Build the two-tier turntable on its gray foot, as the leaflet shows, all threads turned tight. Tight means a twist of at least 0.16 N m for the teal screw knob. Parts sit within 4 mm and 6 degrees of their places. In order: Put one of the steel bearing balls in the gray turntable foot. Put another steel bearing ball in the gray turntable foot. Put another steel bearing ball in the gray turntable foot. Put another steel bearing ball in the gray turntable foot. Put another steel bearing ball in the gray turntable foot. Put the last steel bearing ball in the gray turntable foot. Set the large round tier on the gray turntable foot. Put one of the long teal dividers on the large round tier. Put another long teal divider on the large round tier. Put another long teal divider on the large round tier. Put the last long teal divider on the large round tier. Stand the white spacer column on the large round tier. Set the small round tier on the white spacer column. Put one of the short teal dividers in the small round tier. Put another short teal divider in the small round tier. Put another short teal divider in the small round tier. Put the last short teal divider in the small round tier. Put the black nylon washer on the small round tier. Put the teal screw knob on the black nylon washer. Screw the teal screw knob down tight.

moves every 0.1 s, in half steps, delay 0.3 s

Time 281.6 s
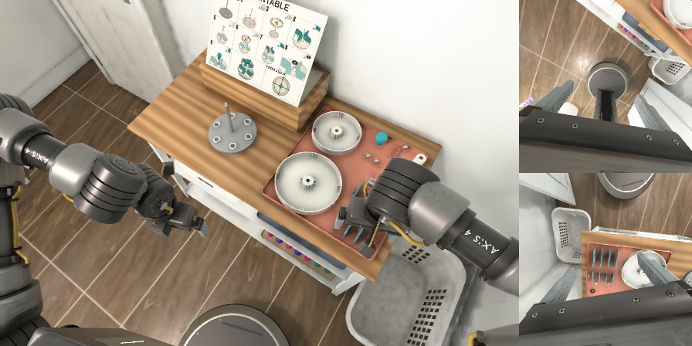C563 R551679302500600500403500525110e587599254 L445675304500600500597500475110e387592323

hold
B500500505
B500500517
B500500534
R494498503 L496500501 B500500548
L493500501 B500500560
B500500565
R497500500 B500500567
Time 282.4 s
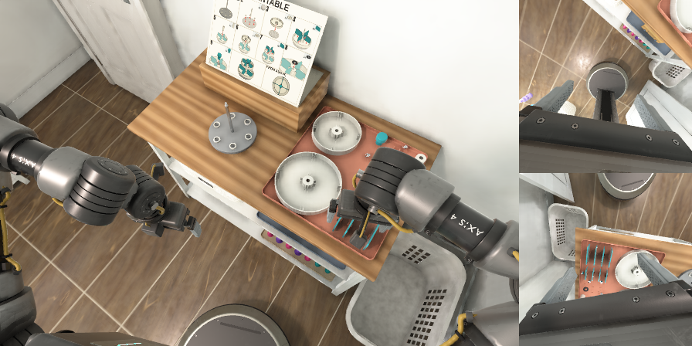C563 R545679309500600500402500518110e585599261 L438675304500600500598500482110e381592319

B500500564
B500500557
B500500545
R503500500 B500500531
R504500499 L503500500 B500500515
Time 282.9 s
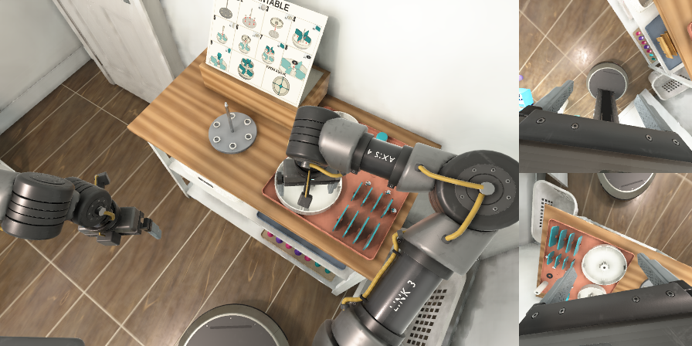C563 R517679330500600500400500494110e567598293 L414675299500600500600500506110e356592300

R506500497 L506500500 B504500505
B513500504
R503502503 B525500509
B535500514
B545501519
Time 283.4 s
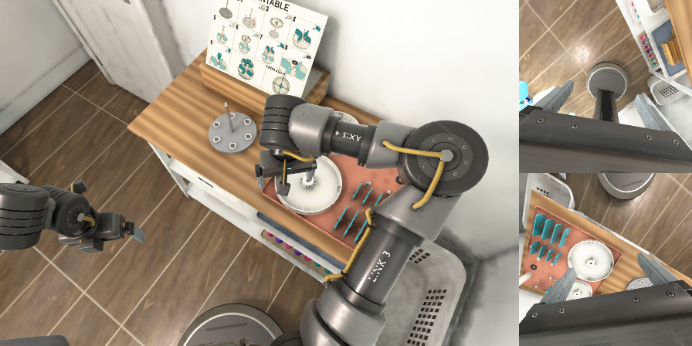C563 R507679336500600500401500486110e558599305 L407675296500600500599500514110e347592291

B553501522
R497500503 B558501523
B562501525
B566502528
B565502528
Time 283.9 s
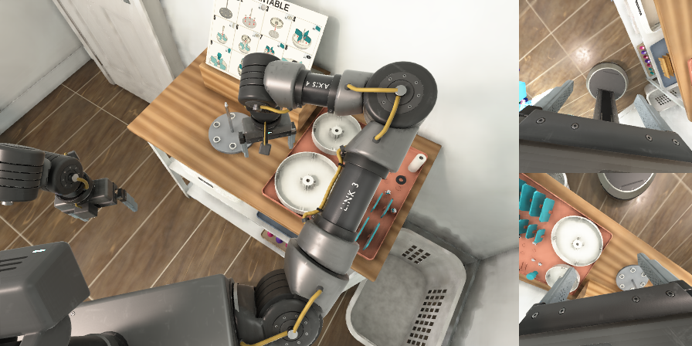C563 R494679363500600500402500479110e549599331 L398675317500600500598500521110e339592305

B564502526
B560501523
B555501521
B547501520
B538501516
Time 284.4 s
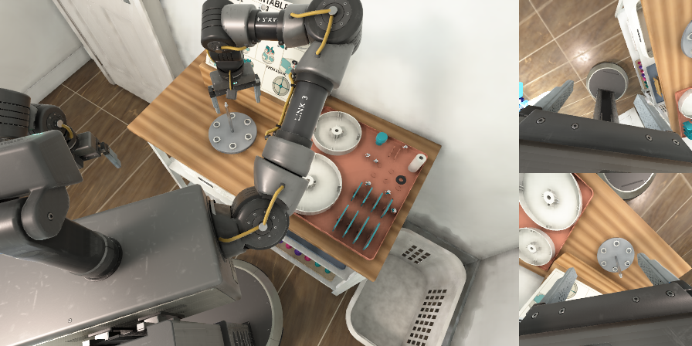C563 R469679405500600500405500469110e526599383 L378676349500600500595500531110e320592332

B529501511
B518500506
hold
hold
hold
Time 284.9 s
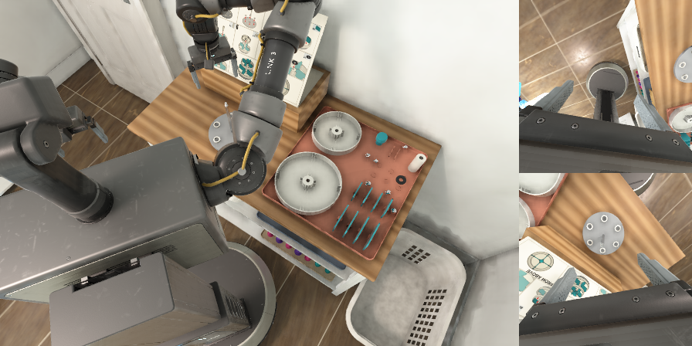C563 R455680425500600499407500464110e513599406 L367676364500600500593500537110e311592344

hold
hold
hold
hold
hold
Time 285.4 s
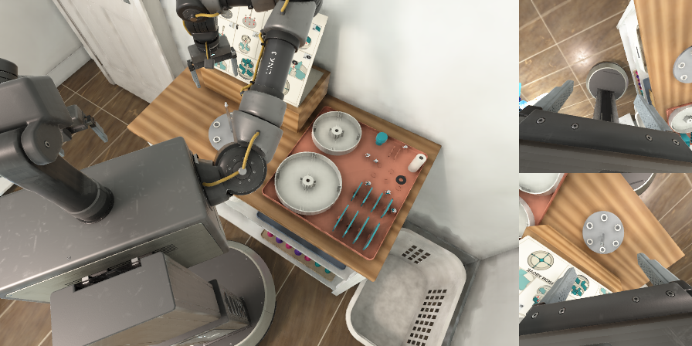C563 R456679424500600500407500464110e513599406 L368675363500600500593500536110e311592344

hold
hold
R500486500500500500460e499482490
R501476499500500500460e499468482
R507488496500500500460e502476485
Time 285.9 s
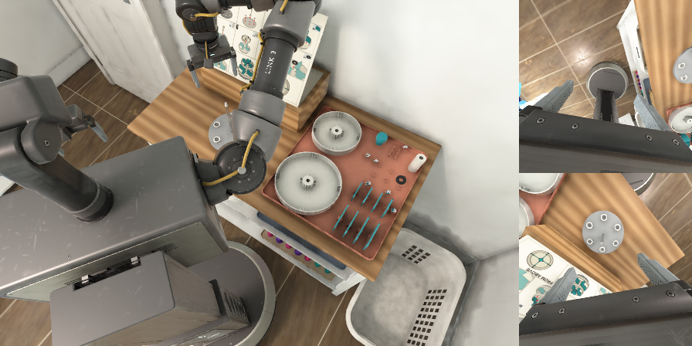C563 R456679424500600500407500464110e513599406 L368675363500600500593500536110e311592344

R515512492500500500460e510496493
R522542491500498500460e520518504
R529568490500498500460e525536510
R535586487500498500469e531550513
R540596482e533558513
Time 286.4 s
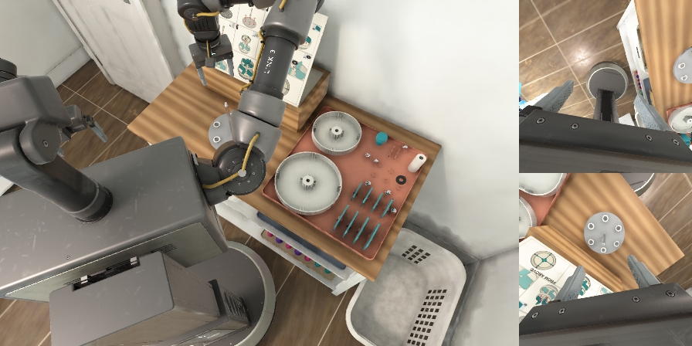C563 R458679423500600500407500463070e514594403 L368675363500600500593500537110e311592344

R545596481e536562510
R549594480e538566506
R555590480500498500500e552572498
R562586479e563578489
R573578476e565566476
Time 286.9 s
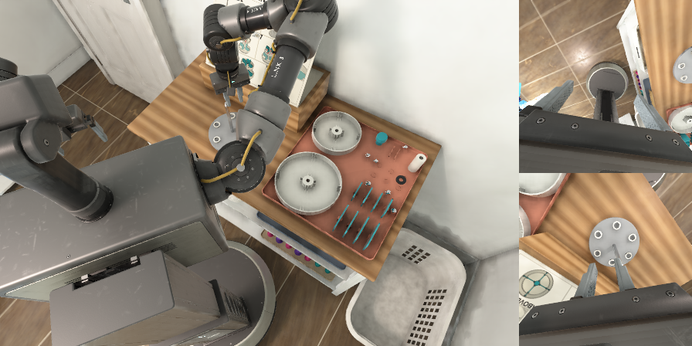C563 R469703419500600500407500462032e522608406 L368675363500600500593500537110e311592344

R580568475501498501500e574560460
R588554474e582558444
R596544472500498500500e588554430
R599534475e584550420
R604526475e582542409
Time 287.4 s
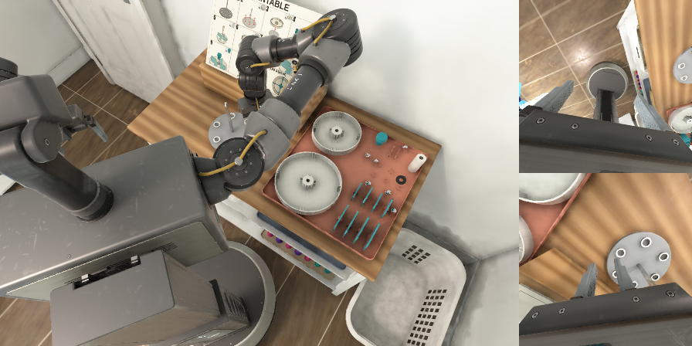C563 R488725413500600500408500461032e538627401 L368675363500600500593500536110e311592344

R604518475501498499500
R606512474
R603506474
R604504475
R607502475499498499500e537514410
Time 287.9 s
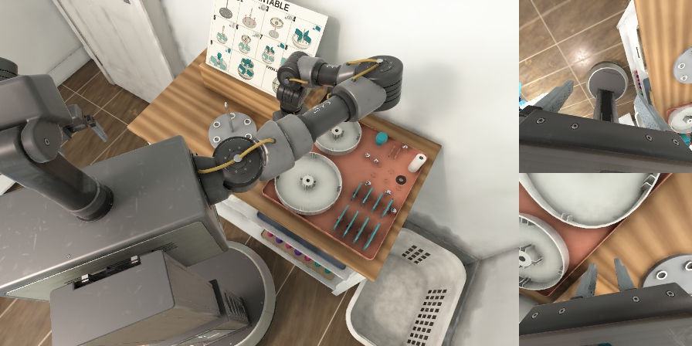C563 R519733405500600500409500459032e564641373 L368675363500600500593500536110e311592344

R609500477e528496421
R609498477e522480429
R606496477e515474440
R606494479e512472448
R607496478501498499500
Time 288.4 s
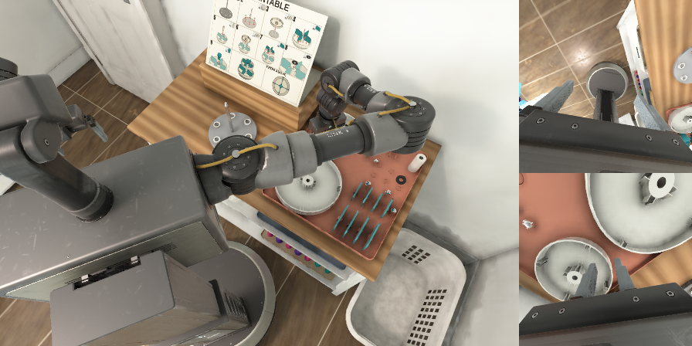C563 R545733399500600500409499458032e573645353 L368675363500600500593500537110e311592344

R604502478
R596508480
R574518484
R549524488
R524526494
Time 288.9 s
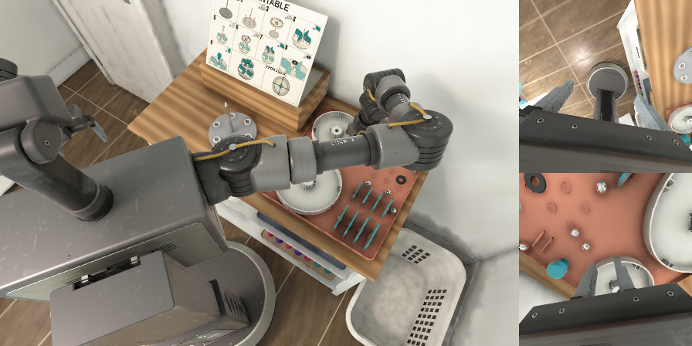C563 R577733393500600500410500457032e576639338 L368675363500600500593500536110e311592344

R507520499
R499514501
R499508501
hold
R500500500
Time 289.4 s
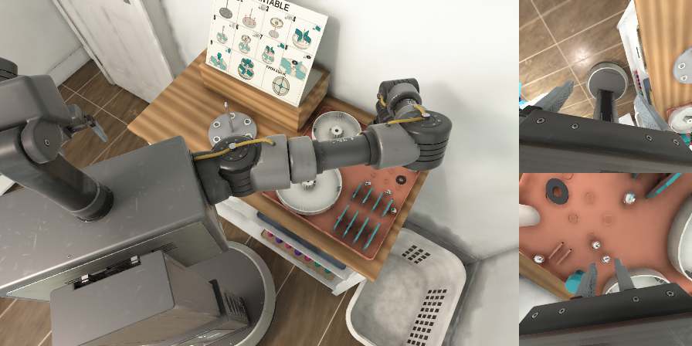C563 R584739392500600500410500457032e576639339 L368675363500600500593500536110e311592344

hold
R499500499
R499502499
R500516500
R499528501500498500500
R499530501e501512513
R500524500e500510508
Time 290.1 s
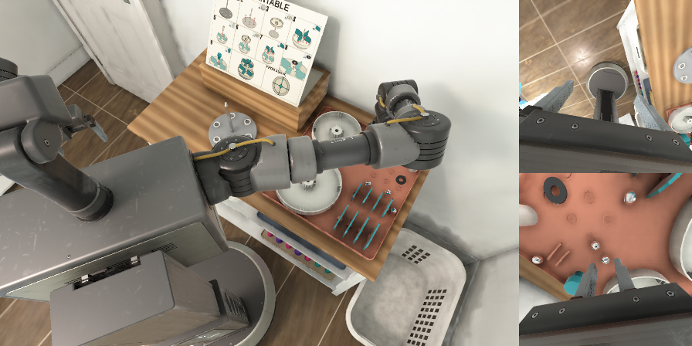C563 R584740392500600500410500457032e576639340 L368675363500600500593500536110e311592344

R499516501e498506507
R499510499
hold
hold
R500500500
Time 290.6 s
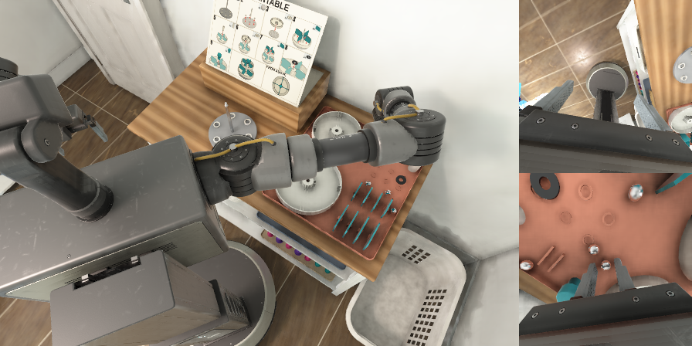C563 R583747392500600500410500456032e575641343 L368675363500600500593500536110e311592344

hold
R500500500500500500468
hold
hold
hold
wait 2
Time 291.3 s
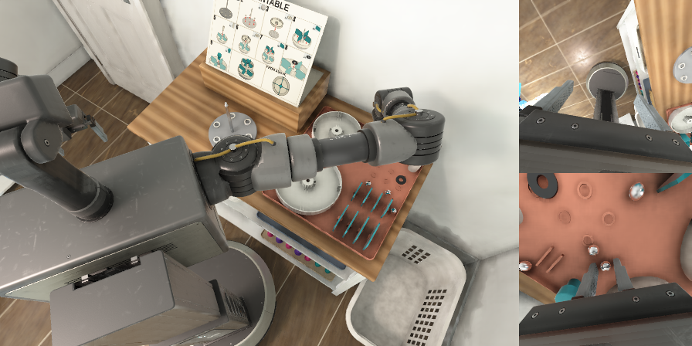C563 R583747392500600500410500456022e575641343 L368675363500600500593500537110e311592344

R499496501
R497480500
R494462500
R479454503
R456454508
R430462512
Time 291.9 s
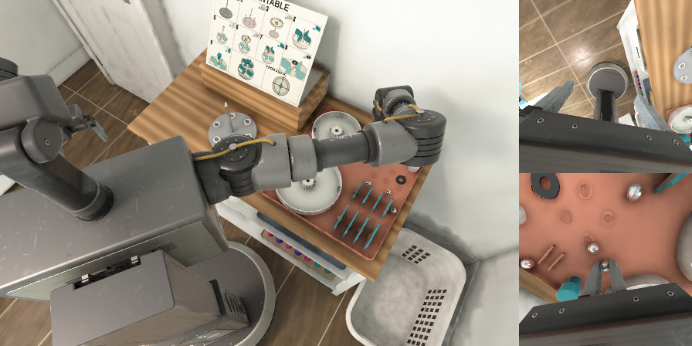C563 R583743392500600500410500456016e575640341 L368675363500600500593500536110e311592344

R409468516499498501500
R399474517
R396478519
R394482518
R396484516
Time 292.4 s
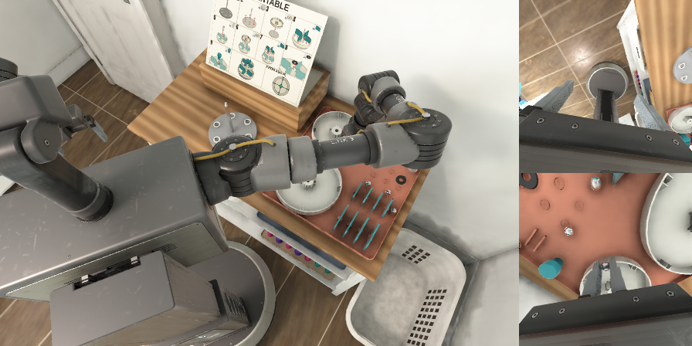C563 R566734395500600500410500456016e575639340 L368675363500600500593500537110e311592344

R395486515500498500500
R395490515
R395492515499498501500
R393494514
R392498512
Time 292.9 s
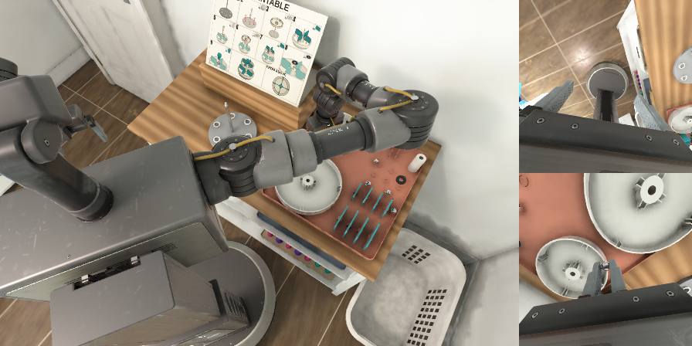C563 R537729399501600500411501455016e573640353 L368675363500600500593500537110e311592344

R393500511500498500500
R393500508e440508595 Le500500500
R391500505e432496597
R392498504e418482600
R392500501499498501500e408472595 Le500500500
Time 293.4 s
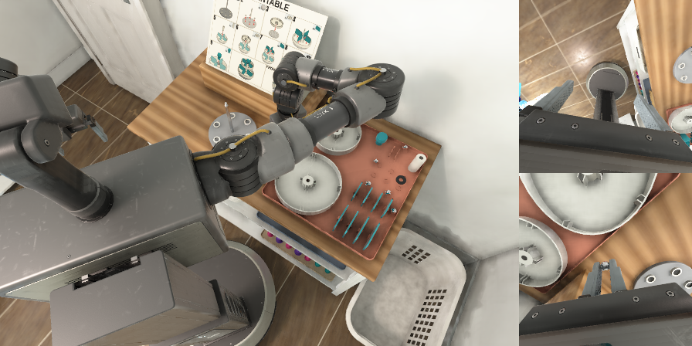C563 R505728402501600500411500454016e558644382 L368675363500600500593500536110e311592344

R392500501e397462589
R395502504e389468580
R401506507e392486566
R411512506e404504549
R433522504501498501500e428516533
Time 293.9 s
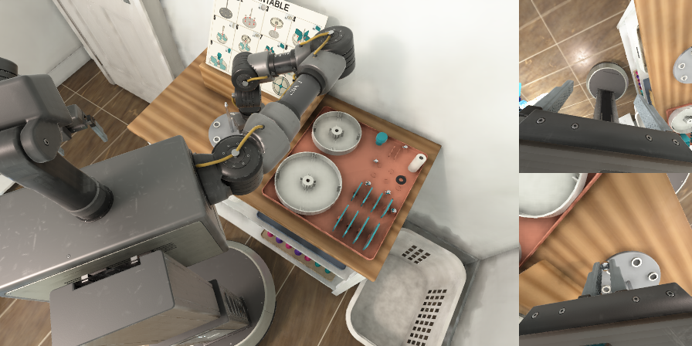C563 R476729403500600500412500453016e531637408 L368675363500600500593500537110e311592344

R462532502e455522519
R483530502
R497522500
R503512500
R501506499
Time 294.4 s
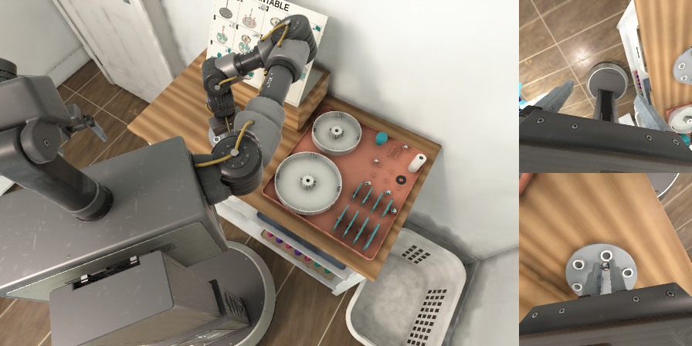C563 R460734404500600500412500452016e514640416 L368675363500600500593500537110e311592344

hold
hold
hold
R499518501
R497534503
R500534503
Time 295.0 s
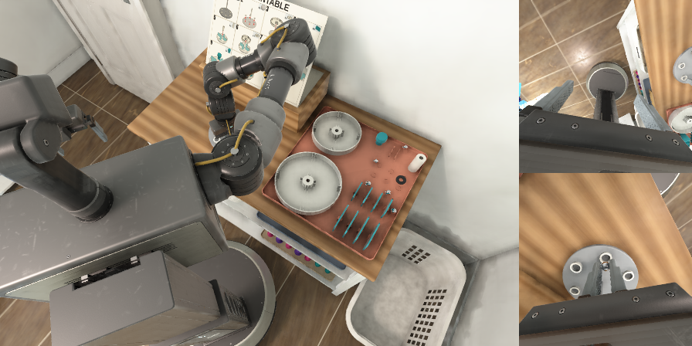C563 R461737404500600500412500452016e514642416 L368675363500600500593500536110e311592344

R499526501
R500516500
R500508500
R500506500
hold
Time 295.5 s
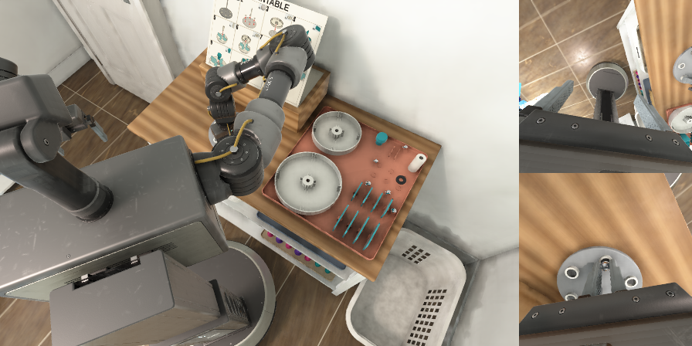C563 R460744405500600500412500452016e513647416 L368675363500600500593500537110e311592344

hold
R499502501500500500517
hold
hold
hold
hold
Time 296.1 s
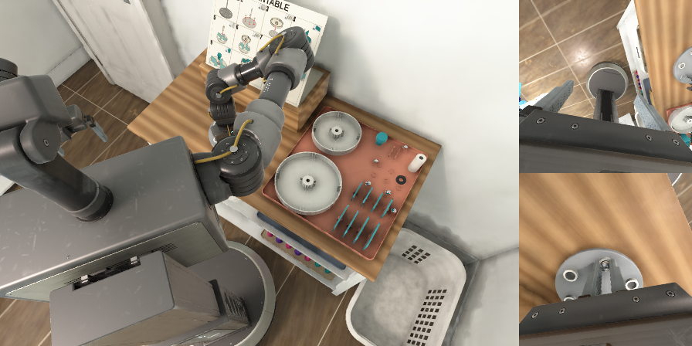C563 R460745404500600500412500452016e513648416 L368675363500600500593500536110e311592344

hold
R504490499
R507474499
R521464500500504500500
R545466496500508500500
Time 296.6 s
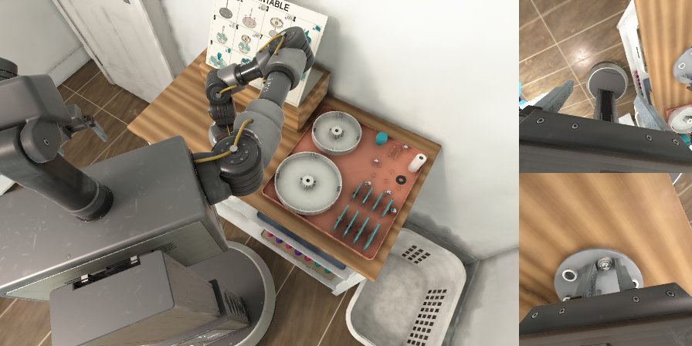C563 R460745405500600500412500452033e513648416 L368675363500600500593500537110e311592344

R575478494500512500500e578480464
R597488490500516500500e599486448
R608496485499516499500e605496434
R611498482499516499500e610498422
R609500479500518500500e605500410
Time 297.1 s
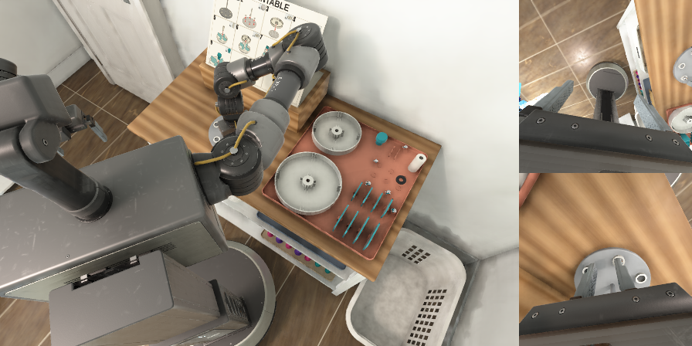C563 R470738404500600500410500457033e524643411 L368675363500600500593500536110e311592344

R606498477500518500500
R606496471500518500500
R608496467501518499500
R605496464501516499500
R602496461499516499500
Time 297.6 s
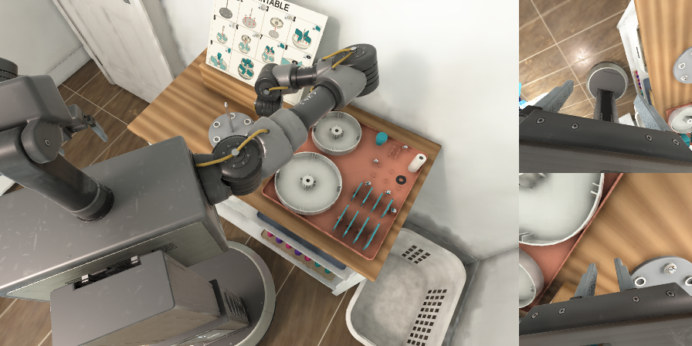C563 R499737399500600500404500473033e553642389 L368675363500600500593500536110e311593344

R600496455499518499500
R598494454500518500500e535494381
R600494452500518500500e528474388
R603492452501516499500e516468396
R601492451500516497500e509476400
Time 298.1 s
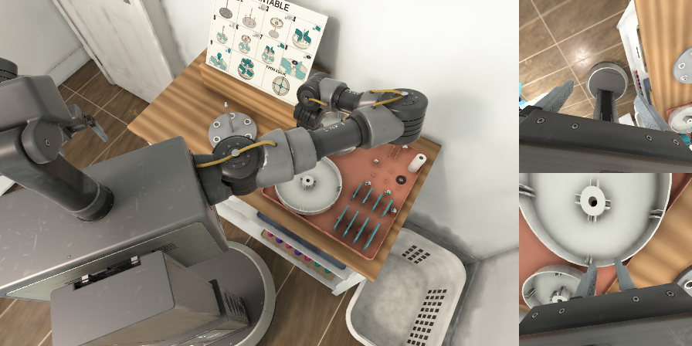C563 R528736389500600500401500489033e572645355 L368675363500600500593500537110e311592344

R597492452500518500500
R599494451500518500500
R599494448500516497500
R596494448500516497500
R596494448500518500500e491494443
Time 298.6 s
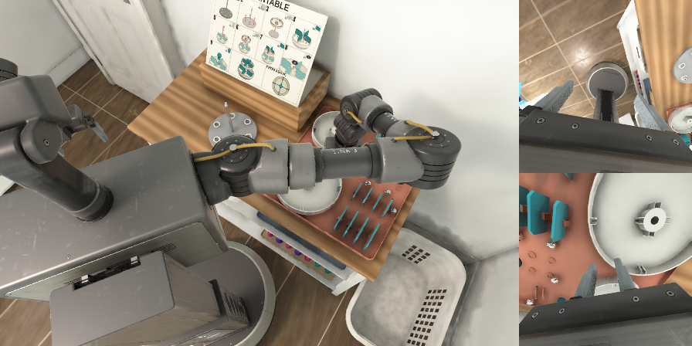C563 R556734376499600500400499505033e576638326 L368675363500600500593500536110e311592344

R594500449500518500500
R593506450500516500500
R577514460501512499500
R554526470500510497500
R529530484
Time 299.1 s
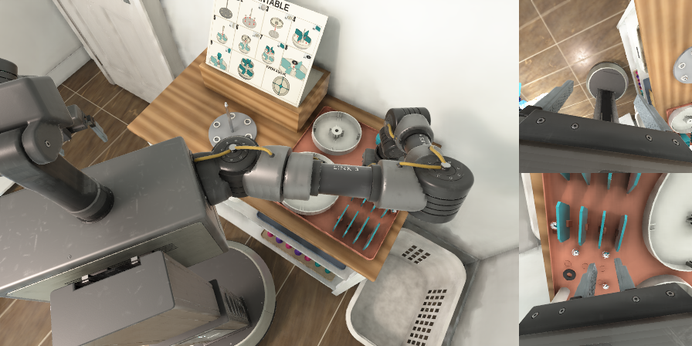C563 R582733362500600500402500521033e575635309 L368675363500600500593500536110e311593344

R512526495
R503518500
R500510500
R500504500
R499502499
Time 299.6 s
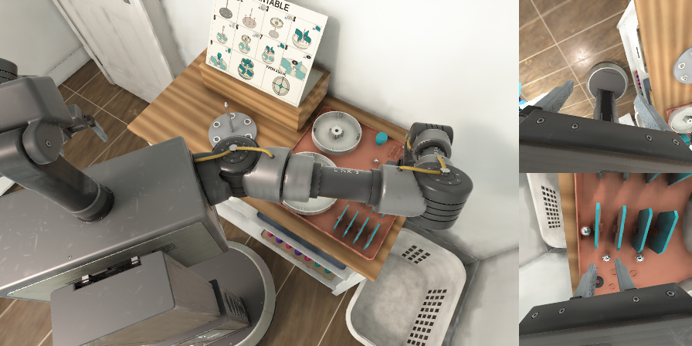C563 R595739355500600500404500528033e574637308 L368675363500600500593500536110e311593344

hold
hold
hold
R499516501
R499530501500502500500
R499530501
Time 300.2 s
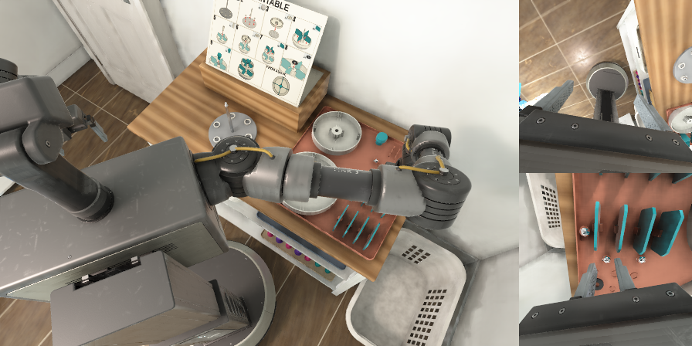C563 R595741355500600500404500528033e575638308 L368675363500600500593500536110e311593344

R499524501
R499518501
R499510501
hold
hold
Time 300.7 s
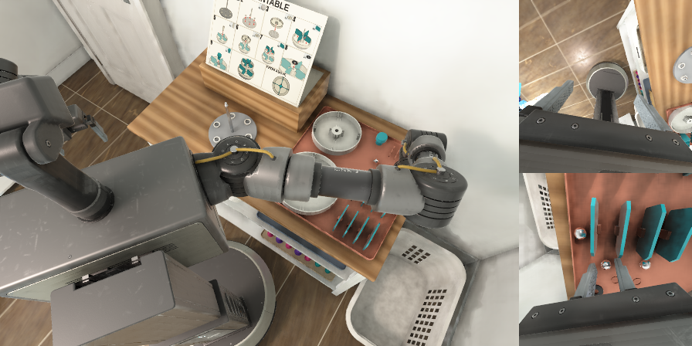C563 R595747356500600500404500529033e575642310 L368675363500600500593500536110e311593344

R500500500501500501468
hold
hold
hold
R499496499
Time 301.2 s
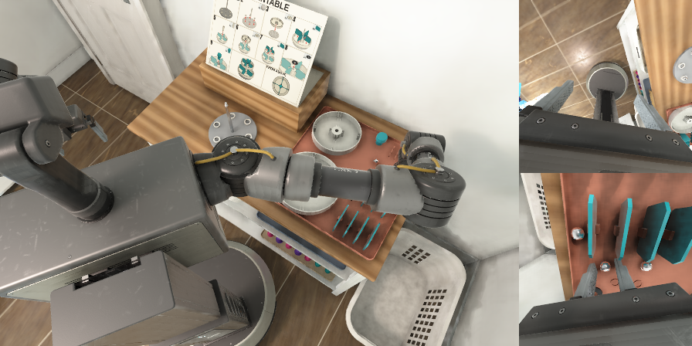C563 R595748356500600500404500529026e575643310 L368675363500600500593500537110e311593344

R499480499
R497464503e499486490
R485460516499496499500
R470466533499492501500
R451476550499486501500
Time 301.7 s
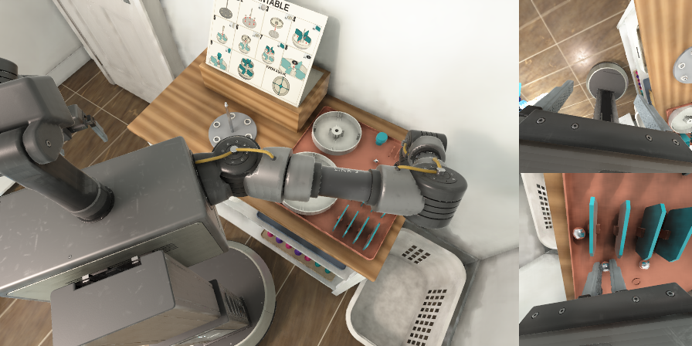C563 R595744356500600501404500529016e575641309 L368675363500600500593500537110e311592344

R432482565500482500500
R420488567500480500500
R415490561500480500500e503506551
R408488554500480500500e503510548
R404488549500478500500e502512552
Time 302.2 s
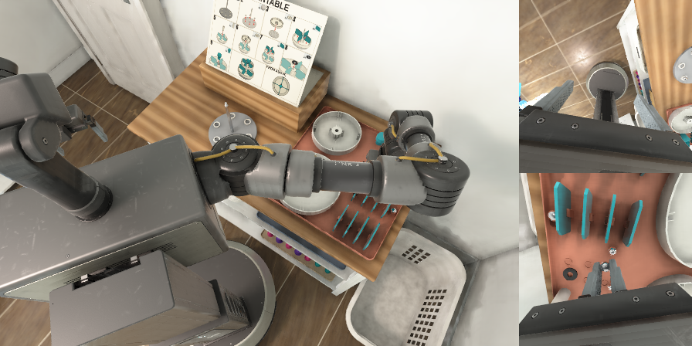C563 R580738370500600500401500515016e576638317 L368675363500600500593500537110e311592344

R403488545500476500500
R402488541500476503500
R399488538500478503500
R399490538500478500500e490496585
R401490537500476500500
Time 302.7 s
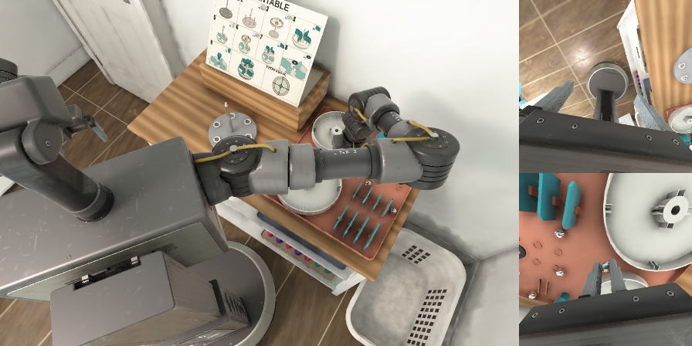C563 R557735382501600500400501497016e576640329 L368675363500600500593500536110e311593344

R399490538499476501500
R399490538499478501500
R399490538500478500500
R401490537500476500500
R401492539500476500500
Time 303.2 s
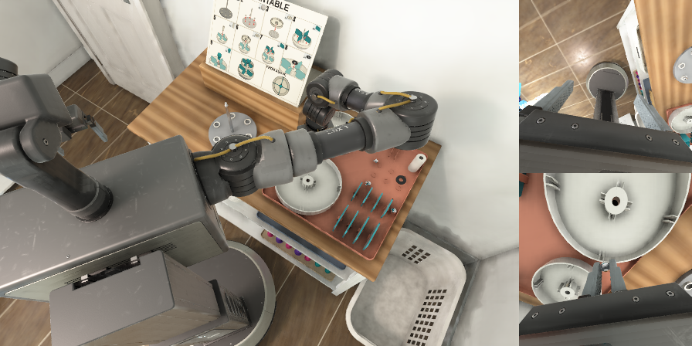C563 R529732392500600500403500475016e573641353 L368675363500600500593500537110e311592344

R402494541500476500500
R402494541499478501500e427498601
R400496542499478501500e419482598
R402498544501476501500e411472592
R408504541501476501500e407468582 Le501498501
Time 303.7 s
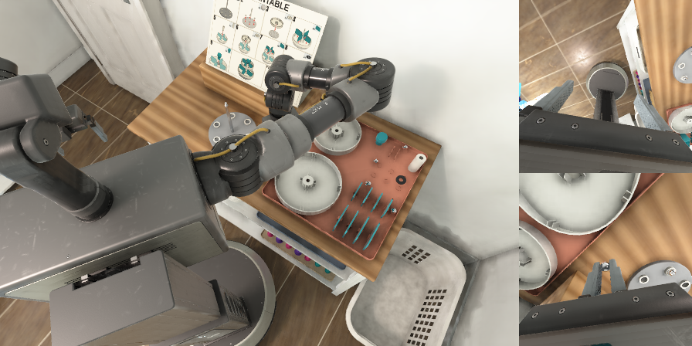C563 R499730403500600499412500453016e554644388 L368675363500600500593500536110e311592344

R418512537500480500500e412480567
R441522527500486500500
R465530515501492501500
R485528508501496501500
R499522501
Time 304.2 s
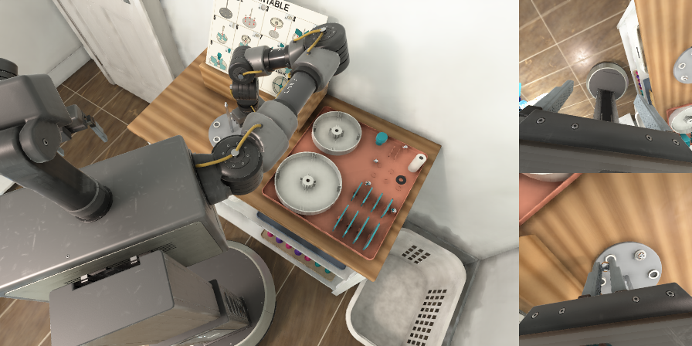C563 R477732413500600499422500437016e534639406 L368675363500600500593500536110e311592344

R501512499
R501506499
R500502500
hold
hold
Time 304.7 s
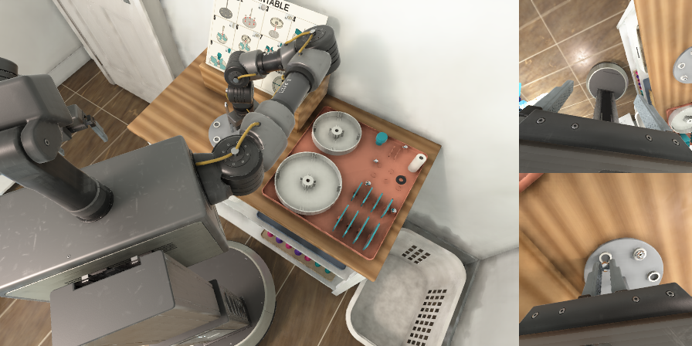C563 R475738414500600500424500435016e529642409 L368675363500600500593500536110e311592344

R500516500
R500530500
R500530500501500499500
R499522501
R500516500
R500508500
